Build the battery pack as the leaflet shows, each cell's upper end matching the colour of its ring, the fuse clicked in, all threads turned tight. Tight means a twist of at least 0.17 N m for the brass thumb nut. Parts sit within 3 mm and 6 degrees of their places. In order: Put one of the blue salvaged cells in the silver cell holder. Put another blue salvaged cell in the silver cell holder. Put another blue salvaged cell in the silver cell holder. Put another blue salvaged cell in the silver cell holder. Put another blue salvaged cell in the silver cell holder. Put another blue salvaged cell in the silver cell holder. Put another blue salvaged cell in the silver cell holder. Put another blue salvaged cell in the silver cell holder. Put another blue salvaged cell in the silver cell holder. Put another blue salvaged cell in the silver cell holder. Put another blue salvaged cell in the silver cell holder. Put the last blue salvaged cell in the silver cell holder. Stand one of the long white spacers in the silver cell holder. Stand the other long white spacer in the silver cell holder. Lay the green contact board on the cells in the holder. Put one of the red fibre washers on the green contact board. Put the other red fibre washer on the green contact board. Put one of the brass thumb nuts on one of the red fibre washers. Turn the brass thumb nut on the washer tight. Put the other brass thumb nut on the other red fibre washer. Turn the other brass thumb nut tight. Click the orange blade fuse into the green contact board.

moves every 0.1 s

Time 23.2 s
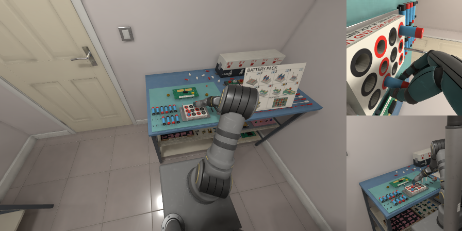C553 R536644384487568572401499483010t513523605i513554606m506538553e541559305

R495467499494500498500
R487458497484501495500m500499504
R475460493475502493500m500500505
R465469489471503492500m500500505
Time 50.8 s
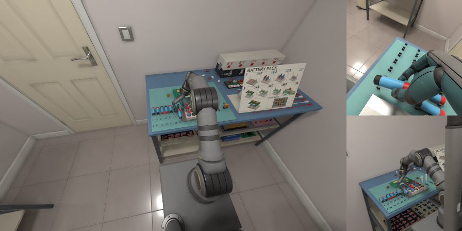C553 R507641365517592465402513485007t512525604i513551606m506537557e523571318

R521461497532497508500t501508498i501492498m500500498
R526466497533497508500t501509498i501491497
R530472498533497508500t502510497i502490497m500500498
R534478498532497509500t502511497i502489496m500500498
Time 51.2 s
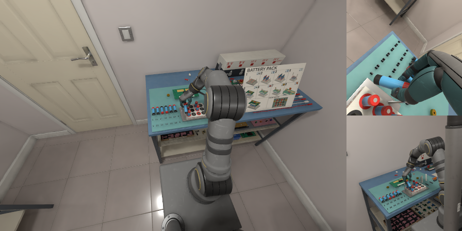C553 R515630366508600503401509486006t512525604i513551606m506537555e528553299

R537485498532497508500t501510497i501491497
R539490499532497508500t501509498
R541494499532497508500t500508498i501493498
R541503499532497508500t500507498i501494498
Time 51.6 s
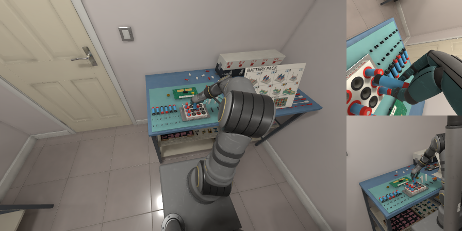C553 R530625366495588548401503485006t513525604i513551606m506537554e533548286

R538515499532497508500t501506499i501495499m500500501
R528526500527497507500
R516532501518498504500m500500502
R505527500509499501500t500505499
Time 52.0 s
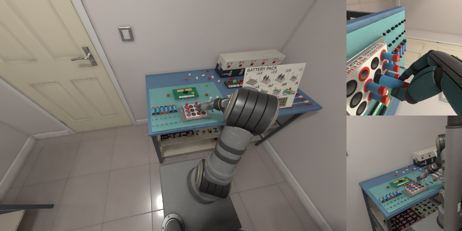C553 R539634367487568572402500483006t513525605i513552606m506537555e538549289

R500516500
R500505500501500500500
hold
hold
R499501500
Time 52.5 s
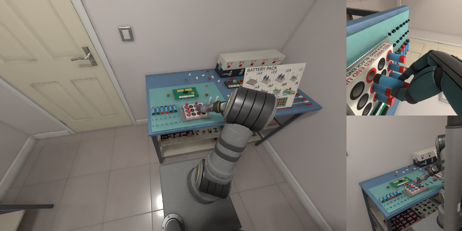C553 R540637367487567573402500483007t513525605i513552606m506537555e539550291

R499503500
R499507500499500501500
R500510500
R500513500
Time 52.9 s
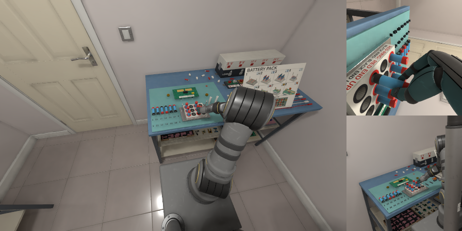C553 R539639367487568572401499483007t513525605i513552606m506537555e540551293

R500514500
R500515500
R500513500
R500509500
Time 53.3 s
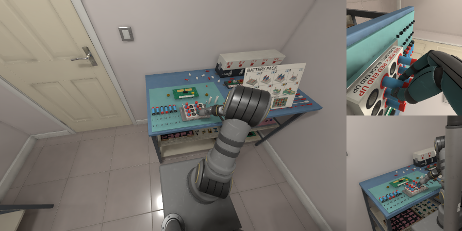C553 R539645367487568572402499483007t513525605i513552606m506537555e541553296

hold
hold
hold
Rt500503499i500497499
R500500501t501500500i500499500
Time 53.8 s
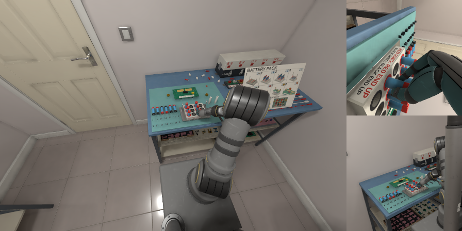C553 R539646367487568572402499483007t513525605i513552606m506537555e541553297

Rt500499500i500501500
R500498501t500498500i500502500
R500487500t500498500i500502500
R499474500t500497500i500503500
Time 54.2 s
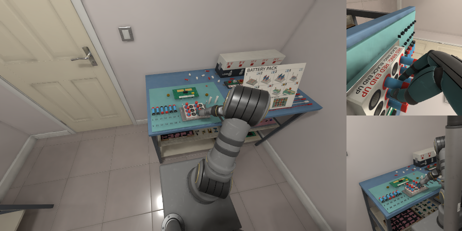C553 R539644367487568572401499483010t513523605i513554606m506537556e541553296

R495461499500500498500i500505500m500500502
R486458497500500497500t500499500i500503499m500499503
R466474493499500496500m500499503
R446496489498500496500m500500504
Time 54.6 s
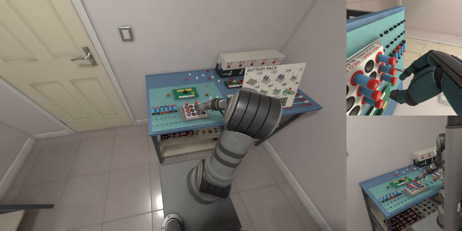C553 R534631366489568572402503483013t513521605i513557605m506537558e536547284

R434513487498500496500t500501500m499500504
R432519485498500496500
R432521485499500495500
R432521485498500495500m500500501
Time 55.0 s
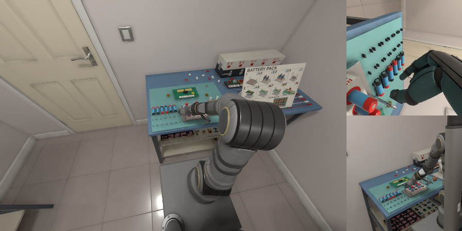C553 R509637360494570571402508483012t513522605i513558605m505536562e531546278

R432521485498500495500i500499500
R432522485498500495500
R432521485499500496500
R435520486499499496500
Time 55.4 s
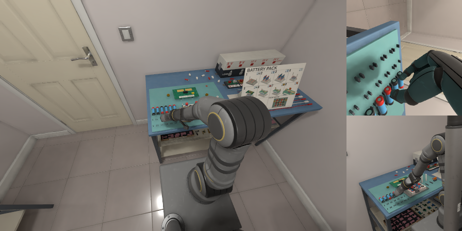C553 R483645355499572569402514483012t513522605i513557605m505536562e526546281

R445517488499499497500
R459513491499500498500
R477507494
hold
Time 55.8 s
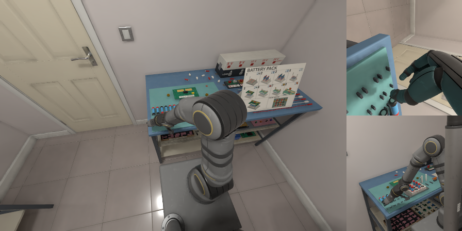C553 R467650351501573568403518483012t513522605i513557605m505536562e520549286

hold
hold
hold
hold
R501499502
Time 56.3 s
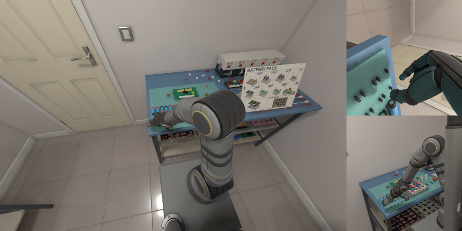C553 R466651351501573568403517483012t513522605i513557605m505536562e520549286

hold
hold
hold
B501500500
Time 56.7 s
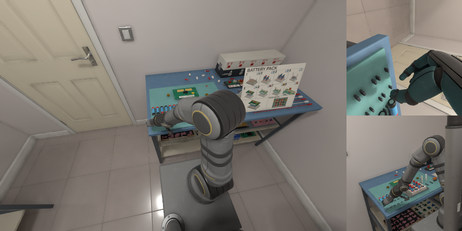C553 R466651351501573568403517483012t513522605i513557605m505536562e520549286

B510500500
R501500501 B525500499
B540500499
B548501498
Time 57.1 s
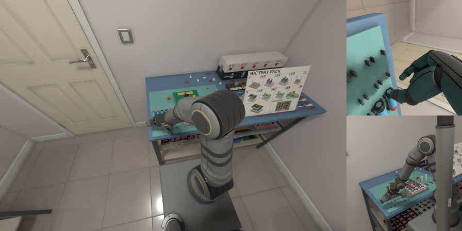C553 R466651351501573568403517483012t513522605i513557605m505536562e520549284

B547501498
B537500499
B520500500
hold
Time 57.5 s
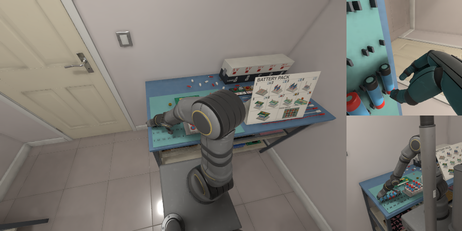C553 R466651350501573568403517483012t513522605i513557605m505536562e520549285

hold
hold
hold
R500501501
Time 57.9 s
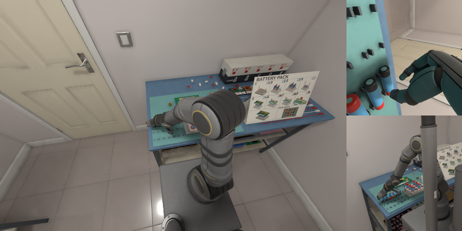C553 R466651351501573568403517483012t513522605i513557605m505536562e520549286

R500507498499500500500
R499514496
R499518497
R499516499t500503500i500498500
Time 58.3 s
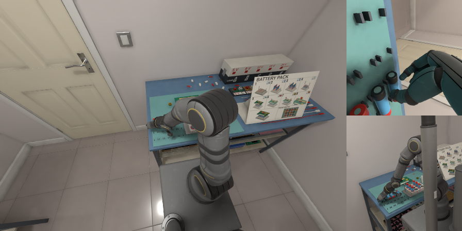C553 R466656350501574568403517483012t513522605i513557605m505536562e518550289

R500510500t500505500i500496500
R501504500501500500500t500505500i500496500
Rt500501500i500496500
Ri500495500
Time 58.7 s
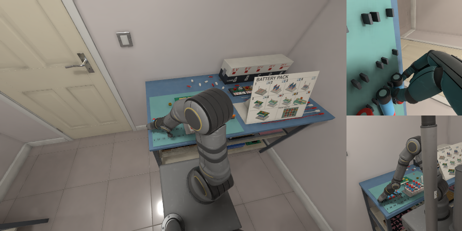C553 R466657350501573569403517483009t512523605i513554606m505536562e516551290

Ri500494500
Ri501494500
Ri501493499
R501497501t501505499i501496499
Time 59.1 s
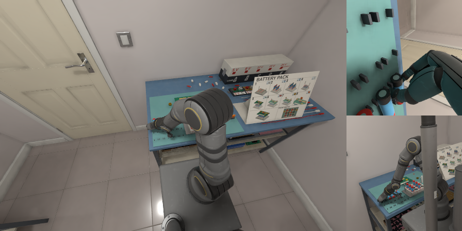C553 R465657350501573569403517483008t512522605i513550606m505536563e516551290

R501490501499500500500t501509498i501493498m500500499
R505480502496503503500t501513496i501490496m500500497
R515470503490508507500t501509498i501493498
R528466507485513511500t500507498i501494498m500500497
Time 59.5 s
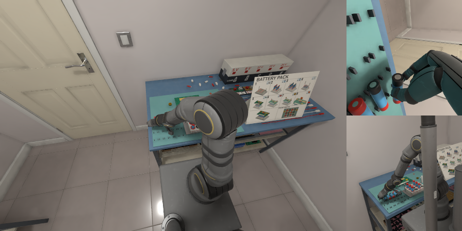C553 R469649350501578563401511488006t513524605i513550606m505537560e521548286

R542469509481516513500i501493498m500500497
R549475510479518514500t500508498i501491497
R552480509477519515500t501509498m500500497
R551482510477519515500t501511497i502490496
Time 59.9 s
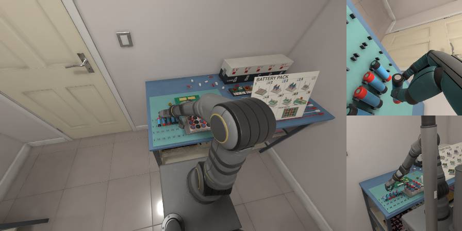C553 R486640353496592540401491511006t512524605i513550606m505537557e528546279

R550484510477519515500t501512497i502489496m500500497
R550484510478519515500t501513497i502488496
R549484510478519515500m500500498
R549484510478519515500m500501498
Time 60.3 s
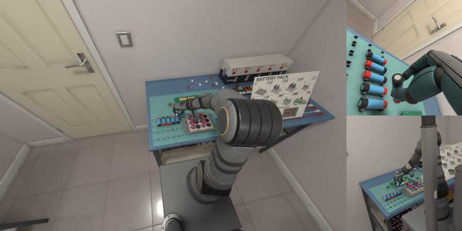C553 R504634356484598515410480538006t512525605i513550606m505537554e531546279

R548485510477519515500
R548485510478519515500t501509498i501491497
R549486510478519515500t501506498i501494498
R550486509478519515500m500499502
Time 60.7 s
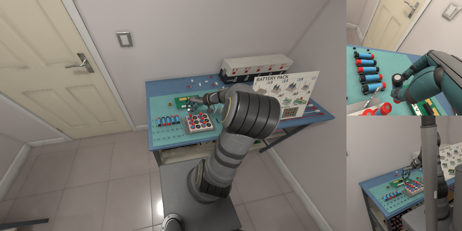C553 R522629358466594493427478565007t512524605i513550606m505538553e535548285

R550486509478519515500
R551486509478519515500
R553488510478519515500
R551501509479518515500
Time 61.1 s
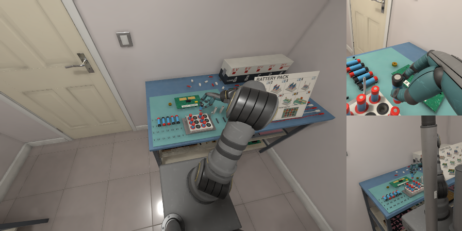C553 R541623361445580479450488586007t513524604i513550606m505537555e542552293

R543521507479518515500
R529535505483515512500t501508499i501492498m500500501
R514538502490509507500t501507499i501493498
R503528501496504503500t501508499i501492498
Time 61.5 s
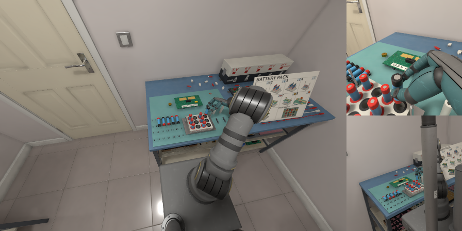C553 R550635362430567475465499594007t512524605i513550606m505537556e550560303

R500515500t501509498i502491497
Rt501507498i501493498
hold
hold
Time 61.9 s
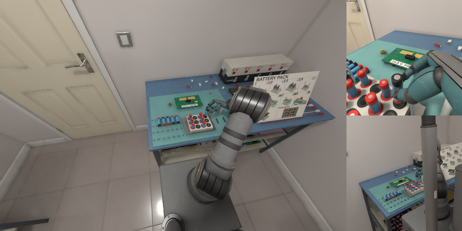C553 R550637363430567475466500594007t512524605i513550606m505537556e551562305

hold
hold
R499500500
hold
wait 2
